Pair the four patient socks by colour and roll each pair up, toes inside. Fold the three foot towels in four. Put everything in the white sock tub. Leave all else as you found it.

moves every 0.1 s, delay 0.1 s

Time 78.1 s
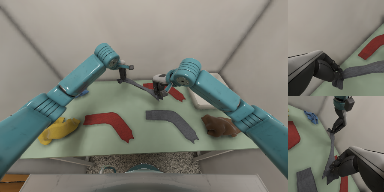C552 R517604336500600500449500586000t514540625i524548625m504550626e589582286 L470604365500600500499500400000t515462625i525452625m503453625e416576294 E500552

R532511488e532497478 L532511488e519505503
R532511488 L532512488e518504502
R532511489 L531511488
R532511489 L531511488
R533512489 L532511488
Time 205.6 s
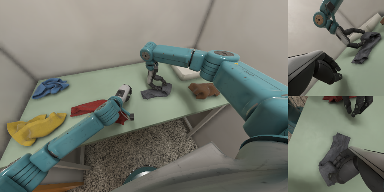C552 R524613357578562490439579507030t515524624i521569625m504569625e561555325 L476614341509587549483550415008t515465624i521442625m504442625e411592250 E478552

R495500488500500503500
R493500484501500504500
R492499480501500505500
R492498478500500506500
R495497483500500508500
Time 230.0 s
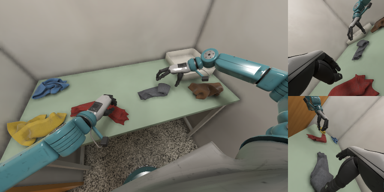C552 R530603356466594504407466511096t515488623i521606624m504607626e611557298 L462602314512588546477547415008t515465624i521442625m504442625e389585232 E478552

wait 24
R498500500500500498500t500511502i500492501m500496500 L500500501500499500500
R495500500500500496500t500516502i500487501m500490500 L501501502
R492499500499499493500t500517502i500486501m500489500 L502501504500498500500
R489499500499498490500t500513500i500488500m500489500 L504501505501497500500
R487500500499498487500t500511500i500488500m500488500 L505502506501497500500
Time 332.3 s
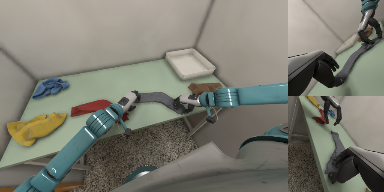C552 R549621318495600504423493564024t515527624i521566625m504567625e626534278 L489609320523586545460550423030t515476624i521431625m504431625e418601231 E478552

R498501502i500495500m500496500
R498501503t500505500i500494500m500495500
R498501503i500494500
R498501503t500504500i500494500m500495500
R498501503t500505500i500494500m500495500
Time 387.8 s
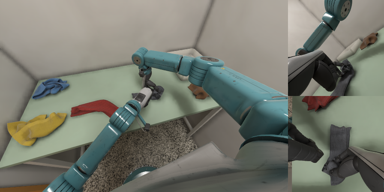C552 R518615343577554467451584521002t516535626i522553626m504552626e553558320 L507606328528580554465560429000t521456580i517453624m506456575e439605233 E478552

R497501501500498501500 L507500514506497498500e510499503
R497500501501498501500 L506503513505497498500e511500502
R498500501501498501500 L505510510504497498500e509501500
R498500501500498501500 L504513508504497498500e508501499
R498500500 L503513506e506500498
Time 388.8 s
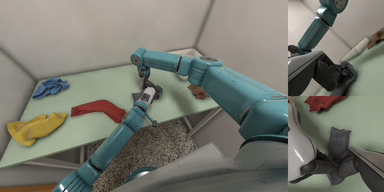C552 R516616344577556471447583519002t516535626i522553626m504552626e552558320 L512612337526571565473571435000t521456580i517453624m506456575e446604235 E478552

Rt501524491i498489495m500494496
R501499500t500510495i498500498m500503498 L500501500e497499503
R502498499t499495498i499512500m500514500 L500502501e495498504
R502497499t499489499i499515500m500515500 L500503501e496498504
R502497499t500487500i500514500m500514500 L500503501e497499503
R502497499t500492500i500508500m500507500 L501503500e497499503
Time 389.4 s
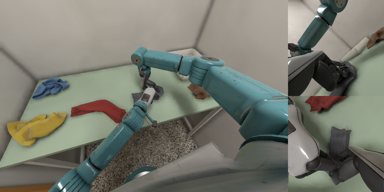C552 R517615344577556471447583519022t515528624i521565625m504566625e553558320 L512613337526571565473571434000t521456580i517453624m506456575e444604236 E478552

R502497499t500498500i500502500m500502500 L501503500e496498503
R501497499 L500503500500500499500e496498503
R501497500m500499500
R501498500 L500502501
hold
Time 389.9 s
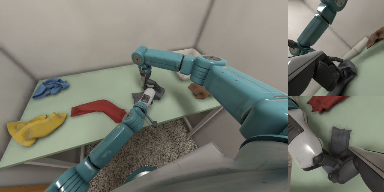C552 R517613344577556471447583519030t515524624i521570625m504570625e555558320 L512614337527571565474571434000t521456580i517453624m506456575e443603237 E478552

hold
hold
R500500503 L500501500e495498504
R499500508 L500502500
R498500513 L499503500
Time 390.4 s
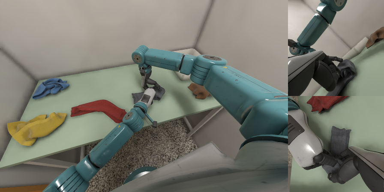C552 R518613345577556471447583519030t515524624i521570625m504569625e555557320 L512614338527571565474571435000t521456580i517453624m506456575e442603238 E478552

R498500516 L500504499500501501500e496498503
R498500517 L500505500e495497504
R498499517 L500505501e496497504
R498499515 L500504500e497498503
R499498513 L500503500e496498503
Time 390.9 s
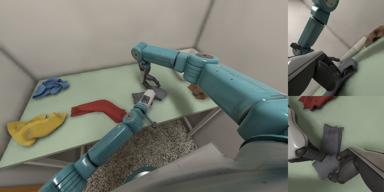C552 R516613353577556471447583519030t515524624i521570625m504569625e548556320 L512617338527571565473571435000t521456580i517453624m506456575e440602239 E478552

R499495510502500503500 L499502500e496498503
R500491508503500507500 Le496498504
R500487505504500511500
R501484504505500513500e532492504 Le497497504
R501486502505500511500
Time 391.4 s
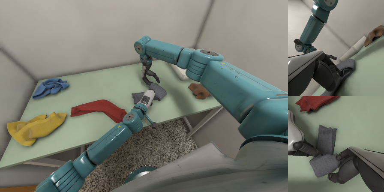C552 R516609357570566474438575523030t515524624i521570625m504569625e550553321 L512617337527571565473571435000t521456580i517453624m506456575e439601241 E478552

R501490500504500508500
R500495500
R500498500500500502500
R500499500 L500500500
hold
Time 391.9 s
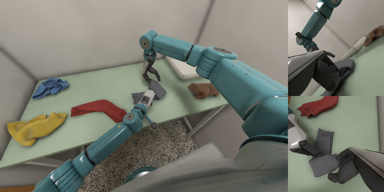C552 R516605358563574477430567526030t515524624i521570625m504569625e559551322 L512617338527571565473571435000t521456580i517453624m506456575e438600241 E478552

hold
Rt500505500i500496500m500495500
R500501500
Rt500505500i500496500m500495500
Rt500504500i500496500m500495500
Rt500504500i500496500m500495500
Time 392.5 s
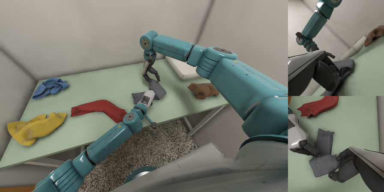C552 R516605358563574477430567526021t515529624i521566625m504565625e559552322 L512617337527571565473571435000t521456580i517453624m506456575e438600241 E478552

Rt500504500i500495500m500495500
Rt500504500i500495500m500495500
Rt500504500i500495500m500495500
Rt500504500i500495500m500495500
Rt500505500i500495500m500495500
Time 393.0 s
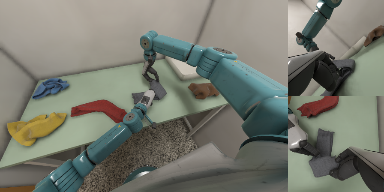C552 R516606358563574477430567526008t515535624i521559625m504557625e559552322 L512617337527571565473571435000t521456580i517453624m506456575e438600241 E478552

Rt500505500i500495500m500495500
Rt500505500i500494500m500494500
Rt500505500i500494500m500494500
Rt500507499i500493498
Rt500508499
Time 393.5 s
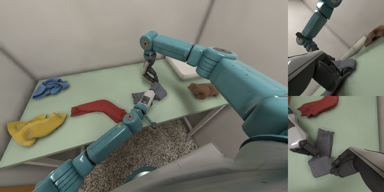C552 R516606358563574477430567526000t515539625i522553626m504548626e559552322 L512617337527571565473571435000t521456580i517453624m506456575e438600241 E478552

Rt500506498i499494498m500498499
Rt501512496i498491497m500496498
Rt502516494i498487496m501495497
R499501501t502517493
R499502501
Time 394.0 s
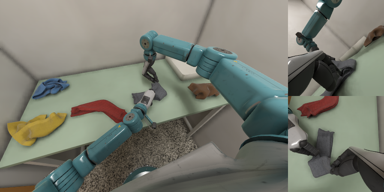C552 R516606358563574477430567526000t514539626i521551626m504545625e559552322 L512617337527571565473571435000t521456580i517453624m506456575e438600241 E478552

R499502500
R499503500t502518494
R499503500
R499503500
R499502500
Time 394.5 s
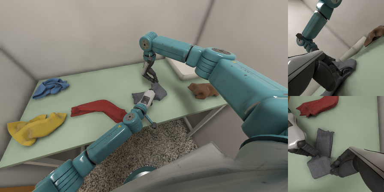C552 R515607358563574477430567526000t514538625i522550626m505545625e558552322 L512617338527571565473571435000t521456580i517453624m506456575e438600241 E478552

hold
R500501500
hold
hold
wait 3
R500499498 L500499499499500500500
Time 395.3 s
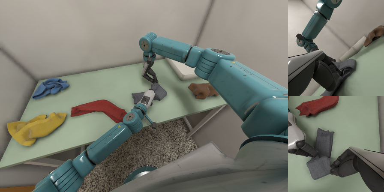C552 R515607358563574477430567526000t515538625i522550626m505545625e558552322 L512617338527571565473571435000t521456580i517453624m506456575e438600241 E478552

R500499494 L499497499
R500499490501500501500 L497494498498501501500
R500499487501500502500 L496493496498501501500
R501498486501501503500 L496492494497502501500
R501499486 L496491493497502501500
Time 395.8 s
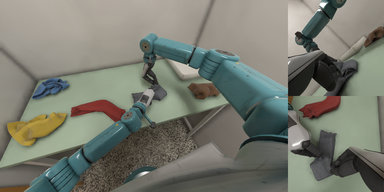C552 R515607353562576478429566526000t515538625i522550626m505545624e562553321 L511615336527573563471569433000t521456580i517453624m506456575e435599243 E478552

R501500486500500502500 L495491492497502502500
R501502487500500502500 L495492490496503502500
R501503488 L494492489496503502500
R501505489500500501500 L494492488496503502500
R501507490500500501500 L494492488496503502500
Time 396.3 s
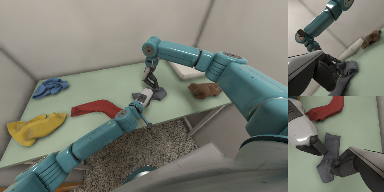C552 R516608347559578478427563527000t515538626i522550626m505545624e568555320 L508611331528577557466563430000t521456580i517453624m506456575e427595246 E478552

R502507492 L495493488496503501500
R501505494500500501500 L497495490497502501500
R500504496 L498497493498501501500
L499498496
hold
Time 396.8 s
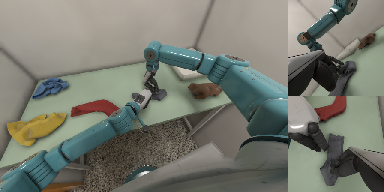C552 R516611343558579478426562527000t515538626i522550626m505545624e571557319 L506608325528581552462559428000t521456580i517453624m506456575e420592247 E478552

hold
hold
R499500502500502500500
R498501504500505499500
R496501507500507498500
R495502509499509497500
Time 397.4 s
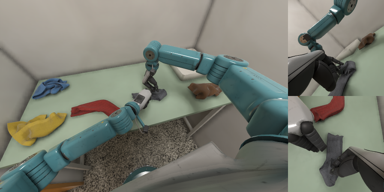C552 R515611344558578476428563531000t515538626i522550626m505545624e570557319 L506608325528581552462559428000t521456580i517453624m506456575e420592247 E478552

R494502511498511497500
R492503513498512497500
R491504514499511497500
R491506514499510497500
R492507513499509497500
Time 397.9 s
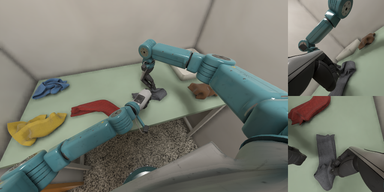C552 R511612350556574462439567542000t515538626i522550626m505545624e561557320 L506608325528581552462559428000t521456580i517453624m506456575e420592247 E478552

R492507512499507498500
R494506509499505498500
R496504506499504499500
R498502503
hold
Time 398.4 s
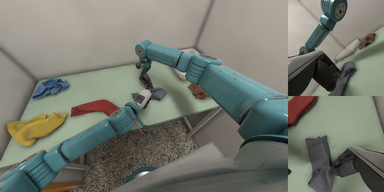C552 R508615354553571454446571546000t515538626i522550626m505545624e550557320 L506608325528581552462559428000t521456580i517453624m506456575e420592247 E478552

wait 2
Rt501516495i499492497m500500499
R500499500t501505497i499501499m499509501
R500498500t500493499i500513501m499518501
R501497500t501489499i500516501
R501496499t501489500i500517500m500513501
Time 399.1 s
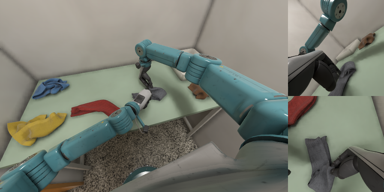C552 R508615355553571454446570546005t515536624i521556627m504557625e550557320 L506608325528581552462559428000t521456580i517453624m506456575e420592247 E478552

R501496499i500507499m500507500
Rt500498500
R500498500
hold
hold
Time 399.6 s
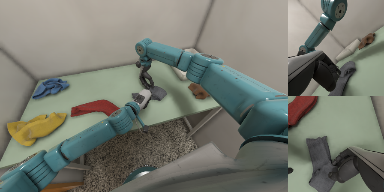C552 R508613354553571454446570546024t515527625i521566626m504566625e551556321 L506608325528581552462559428000t521456580i517453624m506456575e420592247 E478552

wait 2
R496500503501500501500
R492500507502500502500
R488499511503499504500
R488498511505499505500
R492494507507500508500
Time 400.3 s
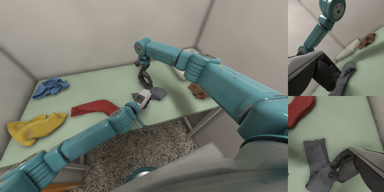C552 R505613357551574456444568548024t515527625i521566626m504566625e548555321 L506608325528581552462559428000t521456580i517453624m506456575e420592247 E478552

R497488503509500510500e529497503
R500485500509500511500
R502484498509500511500
R506487494508500510500
R512491489508500509500
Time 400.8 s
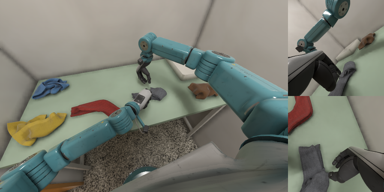C552 R503608359538587469433549556024t515527625i521566626m504566625e561554321 L506608325528581552462559428000t521456580i517453624m506456575e420592247 E478552

R517494484507500508500
R520496481505500507500
R518497483503500505500
R514499487502500503500
R507500493
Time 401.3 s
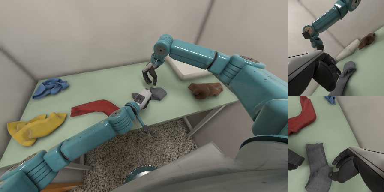C552 R511604352525595479428533561024t515527625i521566626m504566625e581556316 L506608325528581552462559428000t521456580i517453624m506456575e420592247 E478552

hold
hold
hold
R503502498501500502500t500501500i500499500m500499500
R506503496503500504500
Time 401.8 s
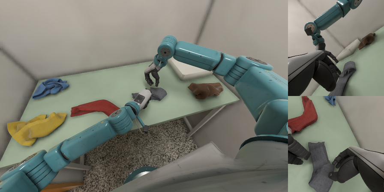C552 R513604350524595480427531561024t515527625i521566626m504566625e585556315 L506608325528581552462559428000t521456580i517453624m506456575e420592247 E478552

R511506493505501506500
R513507491507501508500
R514510489508500510500
R514511489509500511500
R513512490510500512500
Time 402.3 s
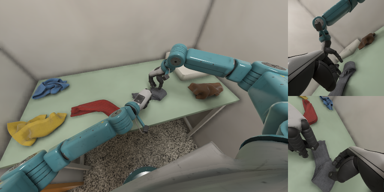C552 R517608347512599489425516564022t515528625i521566626m504566625e597557308 L506608325528581552462559428000t521456580i517453624m506456575e420592247 E478552

R511513491510500512500
R507514493507500509500
R504515495504500505500
R501514498502500502500
R500511500
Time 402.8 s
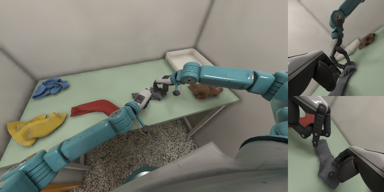C552 R521615343495600504424494565022t515528625i521566626m504566625e609557298 L506608325528581552462559428000t521456580i517453624m506456575e420592247 E478552

hold
R500502500
hold
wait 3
Rt500505500i500494500m500496500
hold
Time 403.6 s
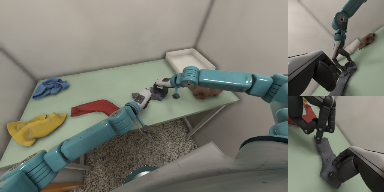C552 R521618343495600504424493565022t515528625i521565626m504565625e609558298 L506608325528581552462559428000t521456580i517453624m506456575e420592247 E478552

Rt500505500i500494500m500495500
Rt500505500i500493500m500495501
Rt500505500i500493500m500495500
Rt500505500i500493500m500495500
Rt499506500i500492499m500494500
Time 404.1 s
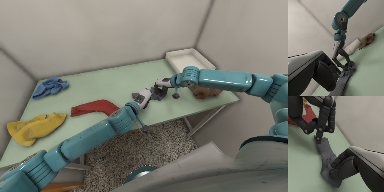C552 R521618343495600504424493565005t516536625i521555626m504558626e609558298 L506608325528581552462559428000t521456580i517453624m506456575e420592247 E478552

Rt499506500i500492498m500494500
Rt500507499m500494499
Rt500507499m500493499
Rt501508497i499494498m500498499
Rt501516495i498489496m501496498
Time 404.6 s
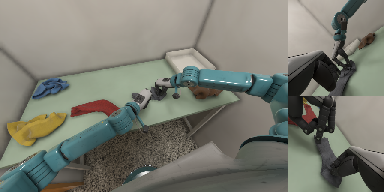C552 R521618343495600504424493565000t515538626i522551626m504550626e609558298 L506608325528581552462559428000t521456580i517453624m506456575e420592247 E478552

Rt502524491i497484493m501494496
Rt503526490i497483493
hold
Rt503525490
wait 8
R501497501499500498500
R501494501497500496500
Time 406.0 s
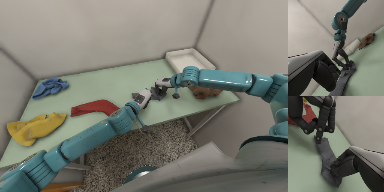C552 R521618343495600504424493565000t514539625i521551626m504550625e609558298 L506608325528581552462559428000t521456580i517453624m506456575e420592247 E478552

R500491501495500494500
R499489501493499491500
R499487501491499489500e485495516
R498488501490499489500e481495518
R498489501490498488500
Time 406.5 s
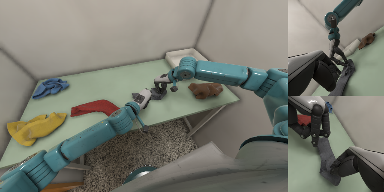C552 R522613343508600494424510564000t514539625i521551626m504550625e604557303 L506608325528581552462559428000t521456580i517453624m506456575e420592247 E478552

R498491501491497488500
R498492502491497489500
R498494501492497490500
R498496501494497492500
R499498500496498495500
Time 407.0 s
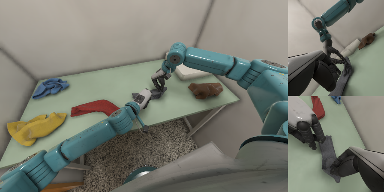C552 R522608343528594479426535557000t514539625i521551626m504550625e593556311 L506608325528581552462559428000t521456580i517453624m506456575e420592247 E478552

R500499500498499497500
hold
hold
hold
R499499500499499499500
R498498501498497498500 L499500499
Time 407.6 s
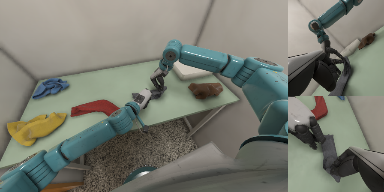C552 R522607343533591476427541554000t514539625i521551626m504550625e590555313 L506608325528581552462559428000t521456580i517453624m506456575e420592247 E478552

R496496501496495495500 L498501499500499500500e497498501
R495495501495494493500 L497501498499499501500e498498501
R494495501495493492500 L497501497499499501500e499500499
R493496501495492492500 L497501497499498500500e499501498
R492498501495491491500 L497501497e499502498
